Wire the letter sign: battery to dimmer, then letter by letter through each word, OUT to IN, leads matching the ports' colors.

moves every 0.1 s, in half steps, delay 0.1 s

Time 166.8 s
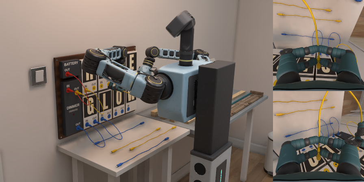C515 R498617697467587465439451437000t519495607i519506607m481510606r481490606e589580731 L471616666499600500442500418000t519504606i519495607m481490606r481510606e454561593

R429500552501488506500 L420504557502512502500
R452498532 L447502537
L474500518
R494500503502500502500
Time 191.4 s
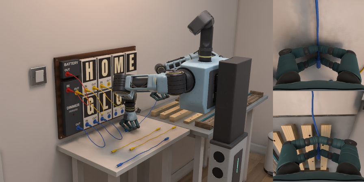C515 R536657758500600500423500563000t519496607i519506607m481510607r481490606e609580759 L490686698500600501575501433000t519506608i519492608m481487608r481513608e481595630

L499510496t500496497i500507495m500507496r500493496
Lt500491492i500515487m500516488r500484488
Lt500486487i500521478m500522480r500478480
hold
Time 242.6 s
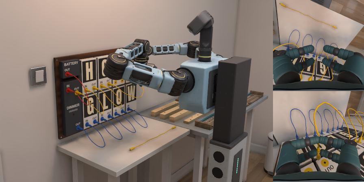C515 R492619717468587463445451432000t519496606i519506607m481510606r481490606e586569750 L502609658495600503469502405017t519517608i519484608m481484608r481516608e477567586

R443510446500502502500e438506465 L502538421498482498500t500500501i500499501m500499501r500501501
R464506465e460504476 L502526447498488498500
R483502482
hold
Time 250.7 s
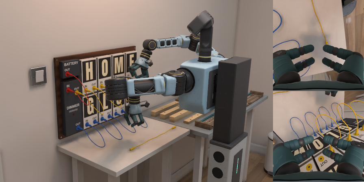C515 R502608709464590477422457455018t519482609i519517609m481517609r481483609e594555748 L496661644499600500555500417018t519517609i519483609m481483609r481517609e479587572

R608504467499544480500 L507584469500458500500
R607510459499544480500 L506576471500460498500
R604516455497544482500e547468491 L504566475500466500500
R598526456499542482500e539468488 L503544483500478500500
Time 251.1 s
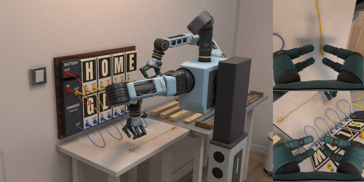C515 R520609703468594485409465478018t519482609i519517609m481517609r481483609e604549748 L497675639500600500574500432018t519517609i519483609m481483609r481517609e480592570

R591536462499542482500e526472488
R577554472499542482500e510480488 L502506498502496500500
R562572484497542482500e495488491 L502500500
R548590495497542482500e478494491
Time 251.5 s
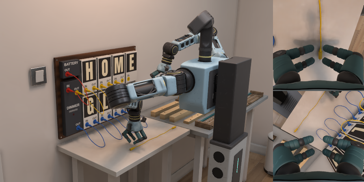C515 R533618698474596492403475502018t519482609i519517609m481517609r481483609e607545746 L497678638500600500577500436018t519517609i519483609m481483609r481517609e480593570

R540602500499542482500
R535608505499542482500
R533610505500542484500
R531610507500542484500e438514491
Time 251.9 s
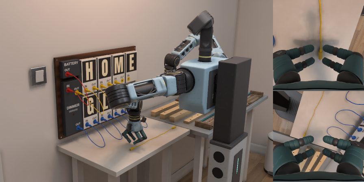C515 R540636698484599496405485527018t519483609i519517609m481517609r481483609e600546745 L497678638500600500577500436018t519517609i519483609m481483609r481517609e480593570

R531610507500542486500e437532500
R532610509500542486500e444564519
R534610509500542486500e457598537
R534610509500538486500e473620547
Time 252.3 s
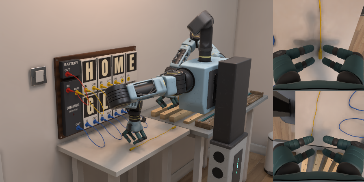C515 R545656700492600499414494550018t519483609i519517609m481517609r481483609e590555747 L497678638500600500577500436018t519517609i519483609m481483609r481517609e480593570

R536608509500536488500e489630544
R536602509500528490500e504626538
R533590505501522494500e513608528
R523560505499514496500e512576514
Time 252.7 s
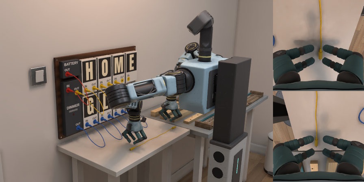C515 R551674702499600500424500565018t519483609i519517609m481517609r481483609e589577753 L497678638500600500577500436018t519517609i519483609m481483609r481517609e480593569

hold
R504506501500502500500
hold
hold
hold
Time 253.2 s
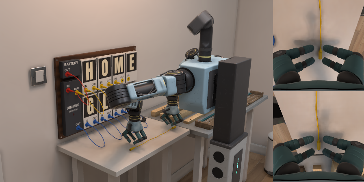C515 R552677702500600500426500567018t519483609i519517609m481517609r481483609e590582754 L497678638500600500577500436018t519517609i519483609m481483609r481517609e480593569

hold
R500500498
hold
hold
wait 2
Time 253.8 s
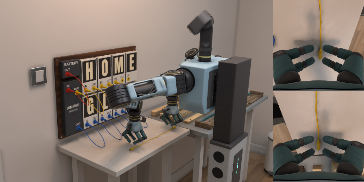C515 R552677702500600500426500567018t519483609i519517609m481517609r481483609e590582754 L497678638500600500577500436018t519517609i519483609m481483609r481517609e480593570

R504510499 L506508497498502500500
R504518499e502524502 L509516495
R502526500e503532504 L509524495500502502500
R502528500e504536501 L508526497500502502500e496506511
R502530500 L504528499
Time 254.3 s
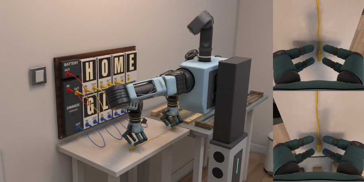C515 R552681702500600500426501567018t519483609i519517609m481517609r481483609e590586754 L498681637500600500576500435018t519517609i519483609m481483609r481517609e480594571

R502530500 L502528500
R502528502 L502526500
R502524500 L502522500
L502514500
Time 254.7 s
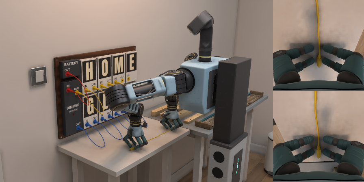C515 R552686702500600500426500567018t519483609i519517609m481517609r481483609e589590754 L498686637500600500576500435018t519517609i519483608m481483609r481517609e479595573

R502512500t500504501i500496501m500496501r500504501 Lt500496501i500504501m500504501r500496501
R502510500t500504501r500504501 Lm500504501r500496501
R502510502502500500500t500504501i500496501m500496501 L500510500t500496501m500504501
R500510502t500504501i500496501m500496501r500504501 Lt500496501i500504501m500504501r500496501
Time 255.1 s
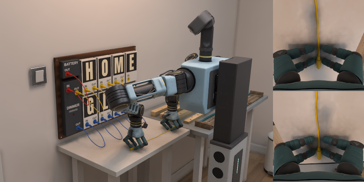C515 R552686701500600500426500567011t519487608i519514608m481514608r481486608e589590754 L498686637499600500576500435011t519513608i519486608m481486608r481513608e479595573

Rt500504501i500496501m500496501r500504501 Lt500496501i500504501m500504501r500501501
Rt500504501i500496501m500501501r500499501 Lt500496501m500499501
Rt500504501i500496501 Lt500496501i500504501
Rt500504501i500496501 Lt500496501i500504501
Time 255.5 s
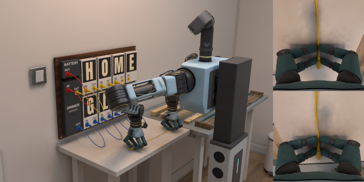C515 R552686702500600501426499567001t519492608i519509608m481512608r481488608e589590754 L498686638499600500576500435001t519508608i519490608m481489608r481513608e479596573

Rt500504501i500496501 Lt500496502
Li500504502
Rt500500501i500500501 Lt500501501i500500501m500500501
Rt500505497i500492494m500491495r500509495 Lt500495496i500509494m500510494r500491494
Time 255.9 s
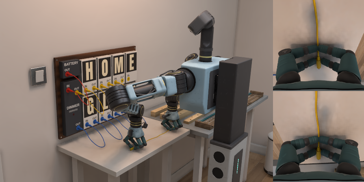C515 R552686701499600500426499567000t519494608i519508608m481513608r481487608e589590754 L498686637500600500576501435000t519505609i519492609m481487608r481513608e479595573

Rt500510492i500484486m500483487r500517487 Lt500490490i500517485m500518486r500482486
Rt499514487i500479478m500478479r500521479 Lt500486486i500521478m500522479r500478479
R502506502m500480481r500520481 L502506498t500487488i500520480m500520481r500480481
R502496500t500512489i500480480m500481482 L502496498i500519481m500519482r500481483
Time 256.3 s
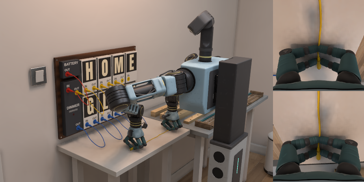C515 R552686702500600500426499567000t519496606i519506607m481510606r481490606e589590754 L498686638500600500576500435000t519504606i519494606m481490606r481510606e479596573

R502482500r500519483 L502482498
R502460500 L500460498
R504444499 L502442498
R504454499 L504454499
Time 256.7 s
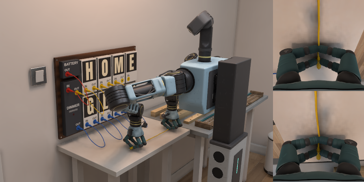C515 R552682702500600501426500567000t519496606i519506607m481510606r481490606e591587755 L498682638500600500576500435000t519504606i519494606m481490606r481510606e480594570

L502474500
hold
R500498500 L500498500
hold
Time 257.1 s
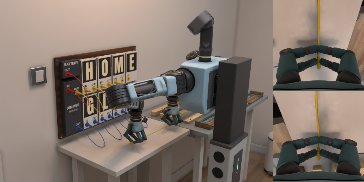C515 R552678702500600501426500567000t519496606i519506607m481510606r481490606e591586755 L498678637499600500576500435000t519504606i519494606m481490606r481510606e480593570

hold
hold
hold
R499486508499490504500 L506486513500508500500
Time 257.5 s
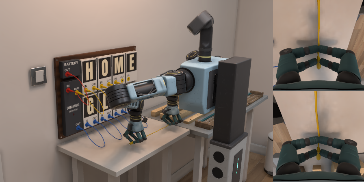C515 R552678702500600501426500567000t519496606i519506607m481510606r481490606e591586755 L498678637499600500576500435000t519504606i519494606m481490606r481510606e480593570

R494470515499480506500 L511472529500518500500
R492452524500470510500e536462511 L515454546500528500500
R488442530500464514500e546454511 L519442558500536500500e477478558
R487434534500458516500 L522434565500542500500
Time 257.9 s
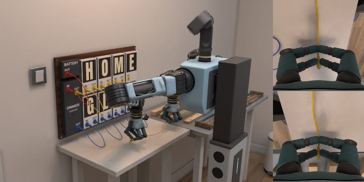C515 R550672704496600500418497558000t519496606i519506607m481510606r481490606e597580757 L499673643500600500568500427000t519504606i519494607m481490606r481510606e478591576

R485430537499456516500 L523430569500544500500
R487430536499456516500 L523430569500544500500
R489430536499454516500 L525430569500544500500
R493430533500454516500 L527430567500544502500
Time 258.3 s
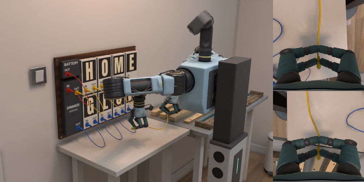C515 R547660711486599497407488535000t519496606i519506607m481510606r481490606e610574758 L503661655499600500547500412000t519504606i519494607m481490606r481510606e474586588

R497430531500454516500 L529430568500544502500
R500432528500454516500 L532430566500544500500
R502432528501454518500 L532430566500546500500e504462576
R504432528501454518500e575498490 L532430564500546500500
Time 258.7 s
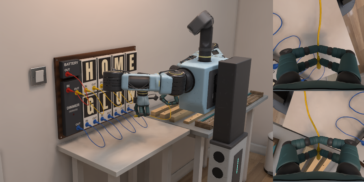C515 R546648716478597492403479508000t519496606i519506607m481510606r481490606e624573758 L508649666499600499522500402000t519504606i519494607m481490606r481510606e473581602

R505432530499454516500 L532432564502546500500
R503432530499454516500 L532432564502544500500
R502434528499452516500 L532432564500544500500
R503434530501452518500 L530432564500544500500
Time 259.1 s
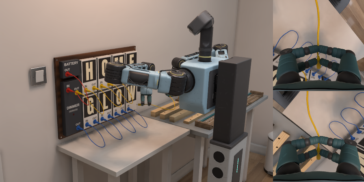C515 R547636721471594484407468482000t519496606i519506607m481510606r481490606e635574756 L513637678498600500495500400000t519504606i519494606m481490606r481510606e476575614

R503434530501454518500 L530430564500546500500
R503434530500454516500 L528432564502546502500
R501436530500454516500 L526434565502544502500
R489444536500456516500 L510442567502540500500
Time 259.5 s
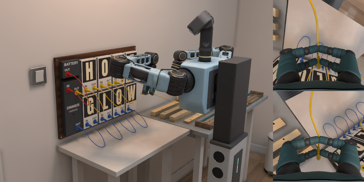C515 R547625727467591475419459457000t519496606i519506607m481510606r481490606e641576754 L518625690498600500468500405000t519504606i519494606m481490606r481510606e480571625

R476452544500462514500 L491452572500536500500
R456466553500468512500 L464468579502530500500
R437480564500474510500e439472513 L440482582502526502500e527498544
R424490571501478508500 L420494585502522502500e529502546
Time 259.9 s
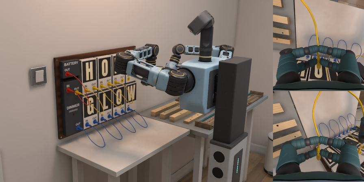C515 R542617735467588467434453441000t519496606i519506607m481510606r481490606e635573756 L516617703498600500449500414000t519504606i519494606m481490606r481510606e485570634

R418496573501482508500 L410500585502518502500e534504551
R422500569501484506500 L411504581502516502500
R430500559501488506500 L422504569502512502500
R455500537503492504500 L448504544502508502500
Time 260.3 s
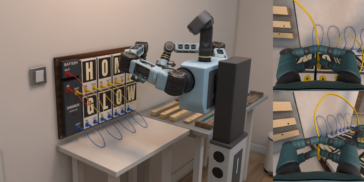C515 R529616748468587462443450434000t519496606i519506607m481510606r481490606e621570758 L501617718499600500439500421000t519504606i519494606m481490606r481510606e492571643

R478500516
R494500501502500502500
hold
hold
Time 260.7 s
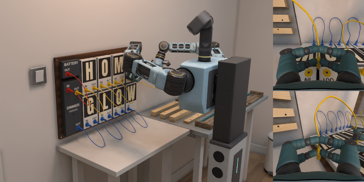C515 R524616752467587462446450432000t519496606i519506607m481510606r481490606e618570758 L496617723499600501437500422000t519504606i519494606m481490606r481510606e493571646

hold
hold
hold
L499500494
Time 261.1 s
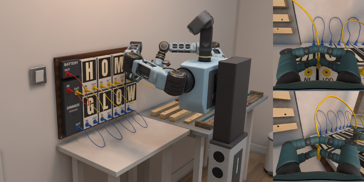C515 R524617752467587462446450433000t519496606i519506607m481510606r481490606e618570758 L496617723498600501437500422000t519504606i519494606m481490606r481510606e493571646

hold
hold
R499500496
L499498496
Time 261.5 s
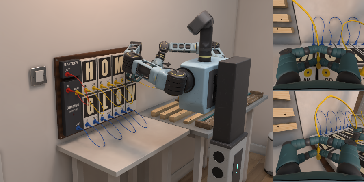C515 R524617752467587462446450433000t519496606i519506607m481510606r481490606e618570758 L496617722498600501437500422000t519504606i519494606m481490606r481510606e493571645

hold
hold
L490502489500502502500
L481504481502504502500
L470506478
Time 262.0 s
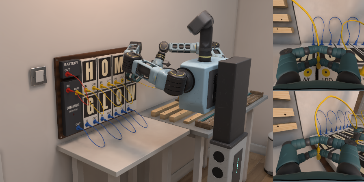C515 R524617752467587462446450433000t519496606i519506607m481510606r481490606e618570758 L495618722498600501437499423000t519504606i519494606m481490606r481510606e492572644

L467506483500504500500
L470506490500504500500
R502498498 L477504497
L482502503
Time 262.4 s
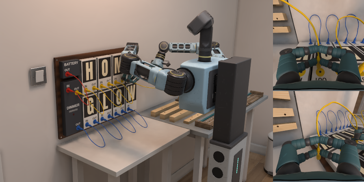C515 R524617751467587462446450433000t519496606i519506607m481510606r481490606e618570758 L489619720498600502435500424000t519504606i519494606m481490606r481510606e490573642

L487500506
L485498508
L485498508502500502500
L485498508503500504500
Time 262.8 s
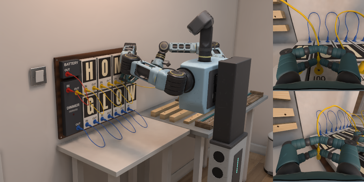C515 R524617752467587462446450433000t519496606i519506607m481510606r481490606e618570758 L487619721498600502435500424000t519504606i519494606m481490606r481510606e492573644

L485500508505500505500
L481500511
L479500511503500504500
L481500509
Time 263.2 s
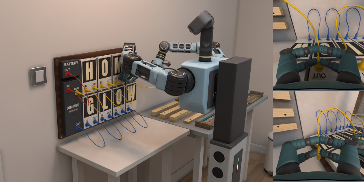C515 R525616751467587463446450433000t519496606i519506607m481510606r481490606e618570758 L485619723495600504434500424000t519504606i519494606m481490607r481510606e493573645

hold
Lr500481482
hold
hold
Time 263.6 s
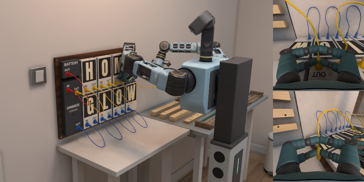C515 R525616751467587462446450433000t519496606i519506607m481510606r481490606e617570758 L484619723494600504434500425000t519504606i519494606m481491607r481510606e493573646

L496500499
L503498493t500488489
L503498493t500493494i500513488m500514488r500486489
Lt500504500i500500498m500502498r500498498
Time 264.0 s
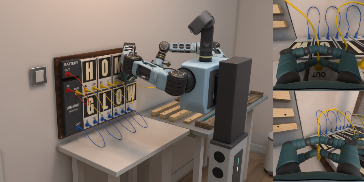C515 R524617752467587462446450433000t519496606i519506607m481510606r481490606e617570758 L484619723494600504435500424000t519504606i519494606m481490607r481510606e492573645

Lt500513502i500489502m500493502r500507502
Lt500514503i500487503m500491503r500508503
Lt500512502i500487503m500491502r500508502
Lt500504501i500494501m500495501
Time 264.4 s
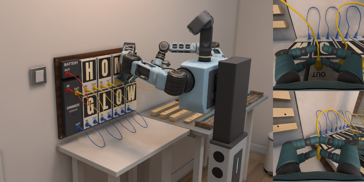C515 R524617752467587462446450433000t519496606i519506607m481510606r481490606e618570758 L484619723495600504435500424018t519518609i519484609m481483609r481517609e492573644

Lm500499500r500502500
Lt500505500i500494500m500495500r500506500
L501492496m500495500
L503482495
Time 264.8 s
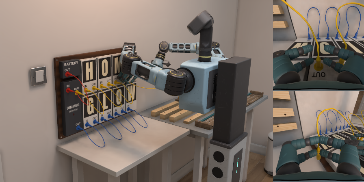C515 R524617752467587462446450433000t519496606i519506607m481510606r481490606e618570758 L485618723495600504435500424028t519522609i519478609m481478609r481522609e492573644

L509464491
L518450483e500474490
L543450463502494500500e486466472
L568456443502488500500
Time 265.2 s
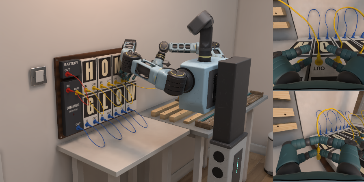C515 R524617752467587462446450433000t519496606i519506607m481510606r481490606e618570758 L488612721495600504435500424032t519524609i519476609m481476609r481524609e491569642

L586464428500482498500
L593468421500480498500
L593474419498478498500
R497500496 L592480417497476496500t500503503i500497503m500496503r500503503e482482460
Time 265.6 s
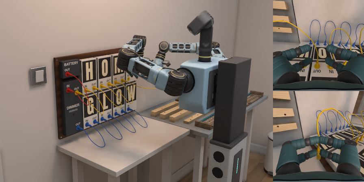C515 R524617751467587462446450433000t519496606i519506607m481510606r481490606e618570758 L503606709494600505444501417032t519524609i519476609m481476609r481524609e486565633

R485502484 L588488414497474496500t500515513i500483516m500483516r500517516e484482460
R471504470 L581496408499472496500t500516519i500485519m500484519r500516519e483484458
R452506453 L566508403499472496500
R440508442 L551518399499472496500t500507508i500492508m500492508r500508508
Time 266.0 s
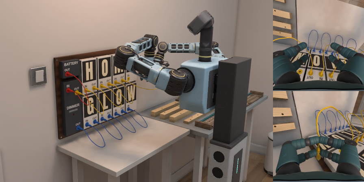C515 R520617748467587462446450433000t519496606i519506607m481510606r481490606e614569758 L517605694494600504458501409062t519540626i519461626m481461626r481539626e483562625

R431510436 L533530398497474496500t500503503
R429510434e431490488 L517538400497476496500
R434510437e435490486 L506540408498478498500
R443508444e441492485 L500538419498482498500
